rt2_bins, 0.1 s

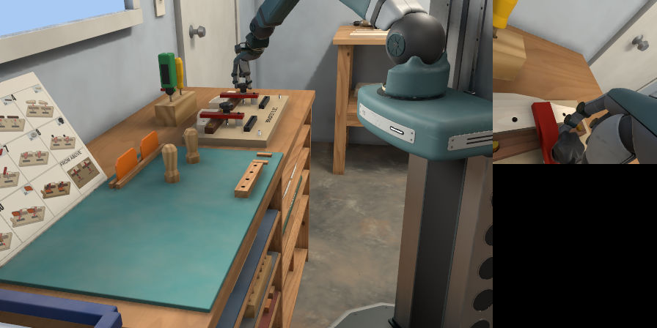R 248 -713 892, 1 -1 -100, 20 -98 1, 10, tips -1 29 125, 31 64 126, 6 44 70. Base. Camera 671 857 1284, -24 -89 -39, -96 27 -3

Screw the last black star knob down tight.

0 128 128 128 128 128 128 255 129 128 127 127 128 128 128 128 128 128 128 128
